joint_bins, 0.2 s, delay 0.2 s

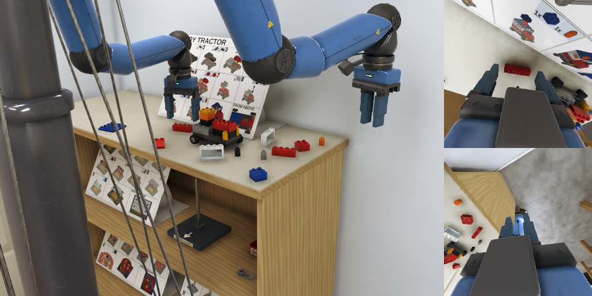R joints 15 19 85 0 -104 0, 534 -338 132, 0 0 -100, -26 -97 0, 24. L joints 5 7 87 0 -94 13, 477 249 49, 0 0 -100, 31 -95 0, 80. Torso joints 781. Base. Camera -445 -738 458, 69 62 -36, 66 -75 -3

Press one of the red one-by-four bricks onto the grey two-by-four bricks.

128 128 128 128 128 128 66 128 128 127 128 129 128 216 128 128 128 128
